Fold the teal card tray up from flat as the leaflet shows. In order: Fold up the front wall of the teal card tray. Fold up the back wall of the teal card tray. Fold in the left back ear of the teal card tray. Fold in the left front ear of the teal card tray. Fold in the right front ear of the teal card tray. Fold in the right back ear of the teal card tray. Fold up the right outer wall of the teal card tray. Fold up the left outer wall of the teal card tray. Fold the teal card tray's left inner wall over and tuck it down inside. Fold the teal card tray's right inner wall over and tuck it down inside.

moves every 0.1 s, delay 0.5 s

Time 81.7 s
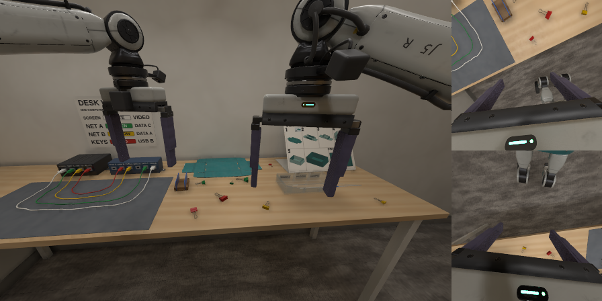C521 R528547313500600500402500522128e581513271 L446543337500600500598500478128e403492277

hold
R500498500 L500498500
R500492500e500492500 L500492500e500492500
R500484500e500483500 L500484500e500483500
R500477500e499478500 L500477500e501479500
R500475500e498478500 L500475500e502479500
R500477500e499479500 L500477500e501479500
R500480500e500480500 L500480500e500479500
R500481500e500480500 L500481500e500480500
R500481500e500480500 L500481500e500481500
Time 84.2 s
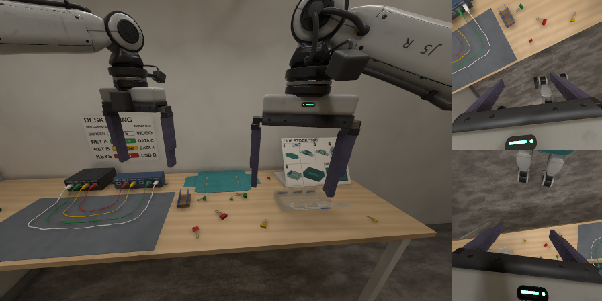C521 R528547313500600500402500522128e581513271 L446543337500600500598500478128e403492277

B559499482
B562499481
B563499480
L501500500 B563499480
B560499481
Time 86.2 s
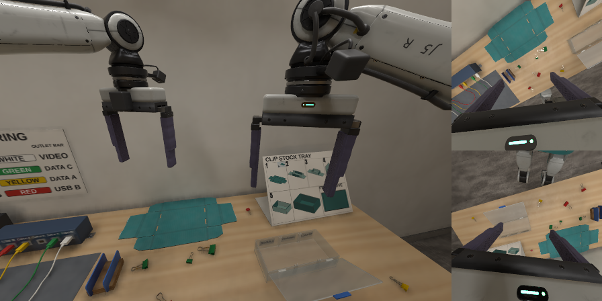C521 R528547313500600500402500522128e581513269 L446543336500600500598500478128e404492278

B527501558
B522501548
R501499498 B517501535
R501500499 L501499500 B510501521
hold
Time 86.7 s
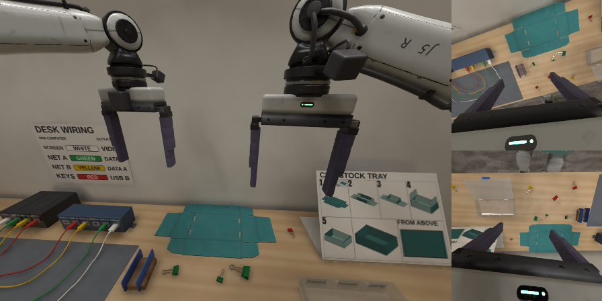C521 R527547313500600500402500522128e581513267 L445543336500600500598500478128e403492277

R501499498 L502499499
hold
hold
R500501501
hold
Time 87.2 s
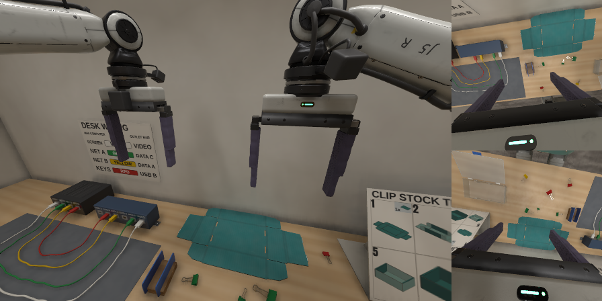C521 R528547313500600500402500522128e580512271 L446544337500600500598500478128e403492277

hold
hold
B502500499
B509500496
B516500493
B517500493
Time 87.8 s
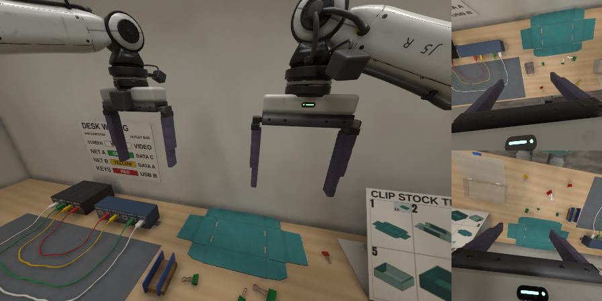C521 R528547313500600500402500522128e581513272 L446543337500600500598500478128e403492277

hold
hold
hold
hold
hold
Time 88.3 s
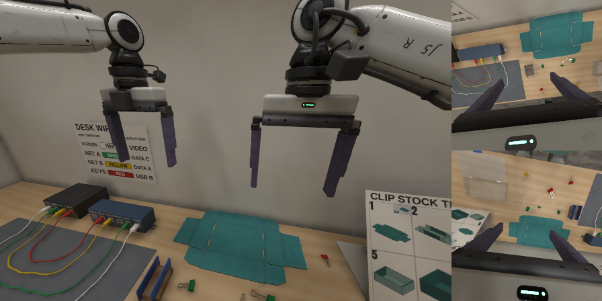C521 R528547313500600500402500522128e580513271 L446543337500600500598500478128e402492276

hold
hold
hold
L499500501
L495498501501500499500
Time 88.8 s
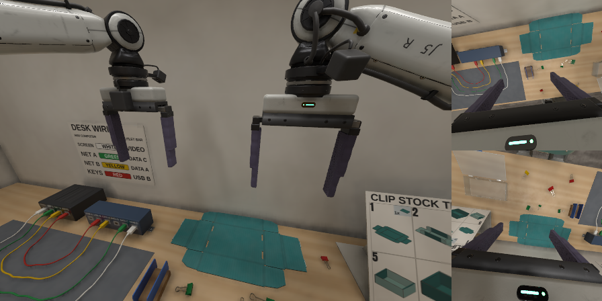C521 R528547313500600500402500522128e581513271 L446543337500600500598500478128e403492277

L491496501502500499500
L487495501503500498500e491498490
L483494501504500498500e488498486
L479493501505500497500e484500484
L476492501506500497500e481501482
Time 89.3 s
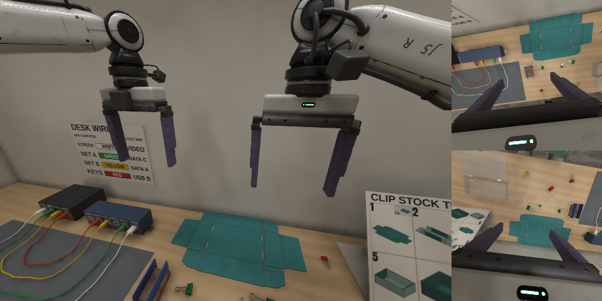C521 R528547313500600500402500522128e581513271 L446543337500600500598500478128e403492277

L474492501506500496500e480503480
L472493500507500495500e478505478
L470495499507501495500e476508476
L470497498507502494500e475511476
L472499497508503493500e474516475
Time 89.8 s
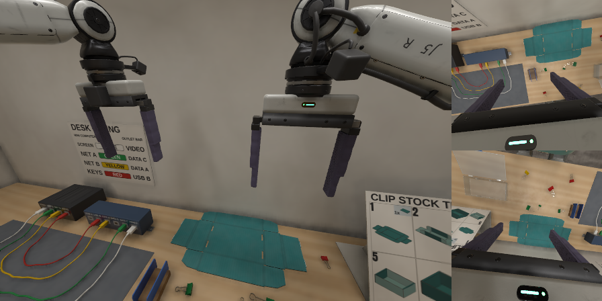C521 R528547313500600500402500522128e581513271 L436540338505600508597497478128e396492271

L474501497509504493500e474519475
L477504498509505492500e474523477
L482507498509506492500e475527480
L488510499510508492500e477530483
L495511501510509491500e479533486
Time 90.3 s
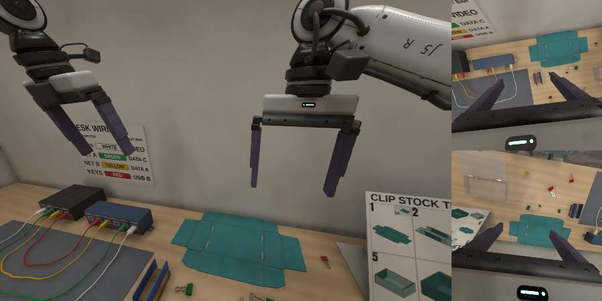C521 R528547313500600500402500522128e581513271 L420537337516596521596489475128e383496259

L502512502511511491500e482535492
L511512503512513492500e485536496
L520510504512514492500e487539501
L528507505513515492500e491536507
L535505505514517493500e494535511
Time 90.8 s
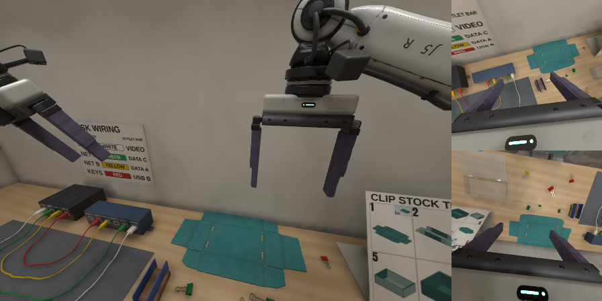C521 R528547313500600500402500522128e581513272 L411541336535587535589480460128e369511247

L540504503514517494500e497534517
L544504500512518495500e501530521
L546506496510519497500e504525524
L547509492509519499500e506522525
Re501498499 L547509489508519500500e508516526
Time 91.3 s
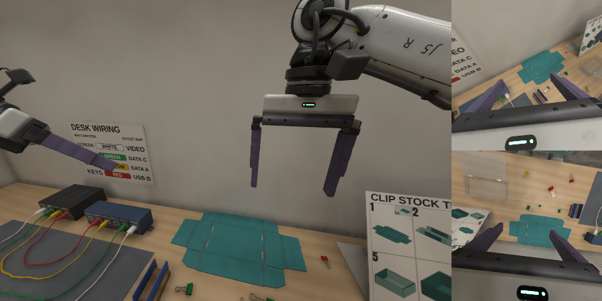C521 R528547313500600500402500522128e581513271 L421546338559569542571480433128e361531246

L546508486507519501500e509511527
L548506483508520503500e511507529
L545507482509519504500e512502527
L539506481509518503500e511499523
L535505480508517503500e512496522
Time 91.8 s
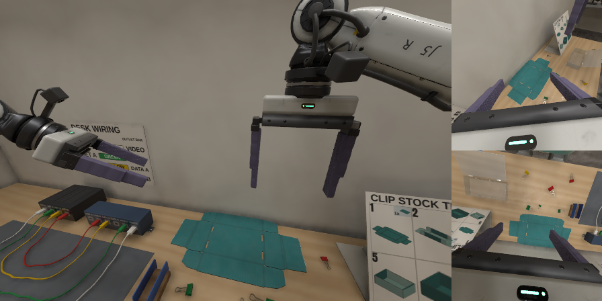C521 R528547313500600500402500522128e581513271 L446550336576558530542493409128e362548258

L531504481507515504500e511493520
L527505482507513505500e512493519
L523505484507512504500e510494516
Re501499499 L519505486506511504500e509493512
L515504488505509503500e509491510
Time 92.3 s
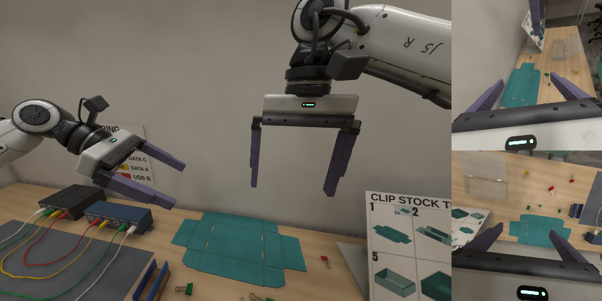C521 R528546313500600500402500522128e581512271 L470553327580559511506510401128e368550272

L512504489504507503500e507493508
L508503492503505502500e505497506
Re500503502 L505502495502503501500e503497504
L502501497501502501500
L501500499
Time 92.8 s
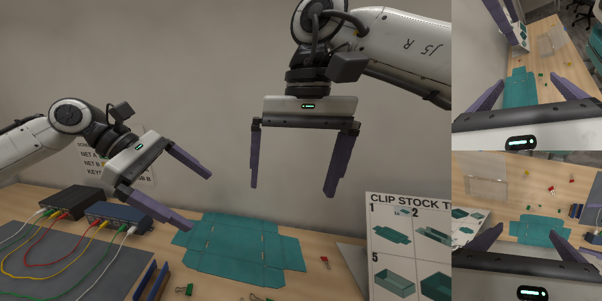C521 R528547313500600500402500522128e581512271 L483556318576565500481522404128e374547282

hold
hold
R496512504500508500500e500496498 L501509510499498501491
R493523508500516500500e500493496 L502519520498496503482
R492527510501519500500e500493496 L502523524497496503500
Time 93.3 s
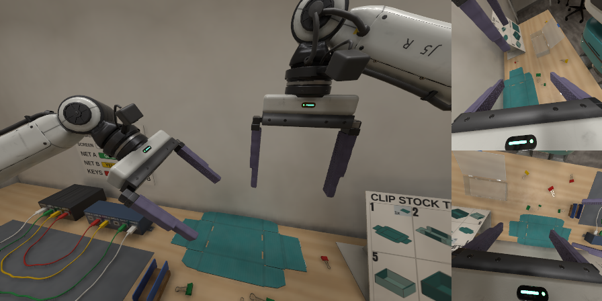C521 R528547313500600500402500522128e581513272 L487557314573568497473525407128e377544285

R492528509501519501500e499497499 L501523524497495503474
R491529508500518501500e498504503 L502524523498495503500
R492529509500518501500 L502525523498496504480
R492530510501519501500 L502525523497496504500
R492531509501519500500 L502526523497495503491
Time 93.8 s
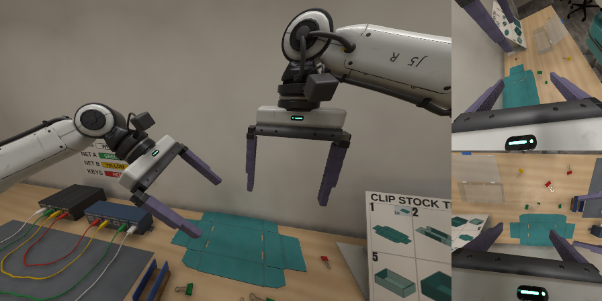C521 R526553315501600500407501537128e580511271 L487563320572570498476522406128e378545287

R491532509501518500500 L502526523498495503500
R491532509501518501500 L502527523498495503496
R492533509500518501500 L502528523498496503500
R492533509500518500500 L502529523498496504500e512504509
R491534509501519500500 L502530523498495504500e514504510
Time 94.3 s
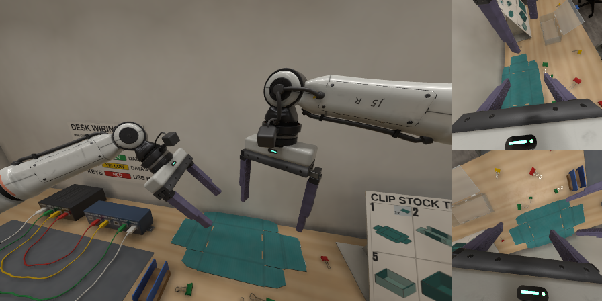C521 R521570320500600501427499568128e579513272 L488576333567574499482515403085e383548292

R492535509501519501500 L502529523498495503500e513505509
R492536509501518501500 L501531523498495503500e514507509
R492536509501518500500 L502531523498496503500
R492537509501518500500e488512507 L502532523498496503500
R492538509501518501500e487515508 L502534523498495504500
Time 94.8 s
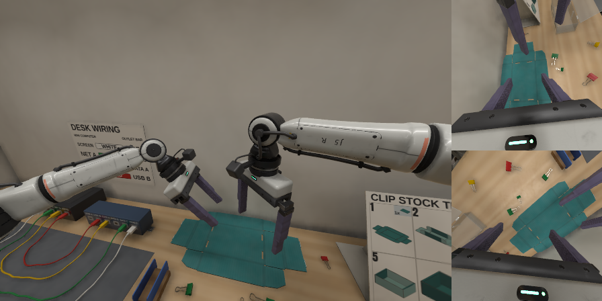C521 R516588325500600501455499590128e575521277 L490592346562578501490510401080e390552297

R492538509501519501500 L502534523498495504500
R492539509501519500500 L502534523498496503500
R491538509501517500500 L502534522498496503500
R492535508501515501500 L502531519498496503500
R496523505501510501500 L501520512499497502500
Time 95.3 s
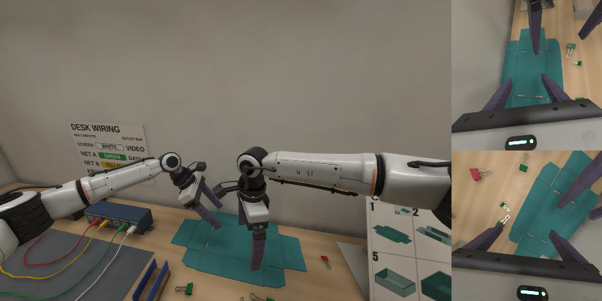C521 R512609330501600502490498599128e570529281 L491610359557582502497504400080e399556302

R499510502500504500500 L500508506
R499502501500501500500 L500502502501499501500
hold
hold
hold
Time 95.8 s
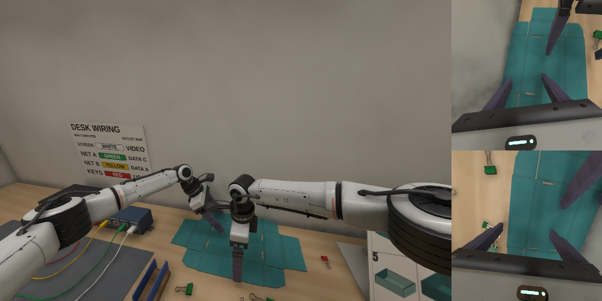C521 R508629335501600503523497597128e562540285 L492628370552585501504499400080e413563307

R499504499 L499507500
R499509499 L498515500
R500511501500500499500 L500518500
R501509504500500498500 L502516501
R501507508 L501515499
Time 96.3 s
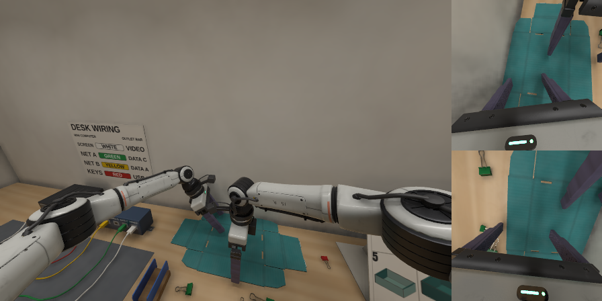C521 R507630335501600503525497597128e560542285 L492629371551586503505500400080e415563307

R502507512500500501500 L501515499
R503505512502500508500
R503503510504499513500
R500503511504494510500
R496502511503489504500
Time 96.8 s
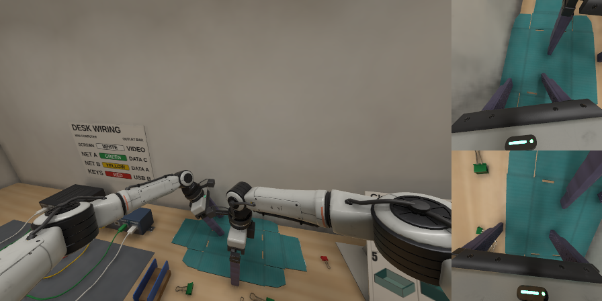C521 R507635337502600503525496597128e559545286 L492633372552585503505500400080e416566308

R496496511509490500500
R498488511517493498500
R500482512517496499500
R502478513514499500500
R503474517512500500500
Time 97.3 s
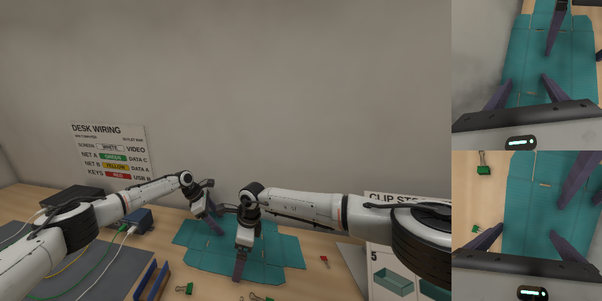C521 R507635339488599504518498598128e566547286 L492633372552585503506500400080e416566308

R505472521510500500500e505480496
R507473527507502504500e509485495
R510479530505504508500e515495495
R511488532505504509500
R511495532505504508500
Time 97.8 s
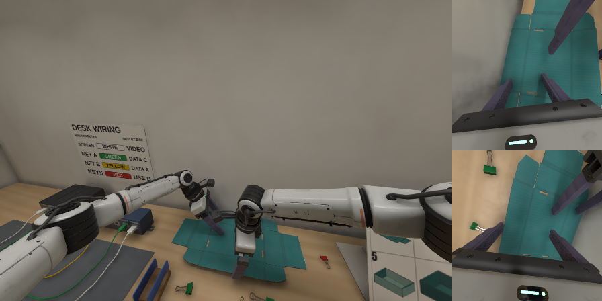C521 R506627339490597524510477597128e571539284 L492633372553585503506500400080e416566308

R509501528505503504500 L501515498
R507506525506501501500
R505508521506500499500
R504509517505500499500
R503507512504500499500
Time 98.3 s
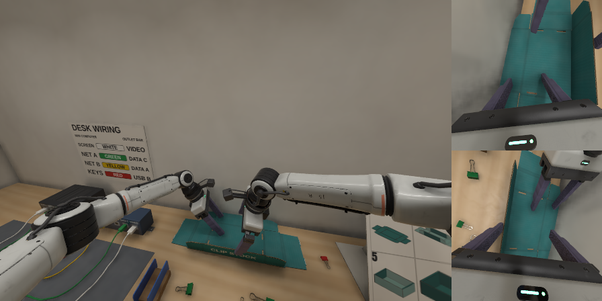C521 R509616351481593531518472594128e576535282 L492633372553585503506500400080e416566308

R502505506501500499460
R500500497496500500460
R498497488492500502460
R496497479488500503500
R495498475486500503460
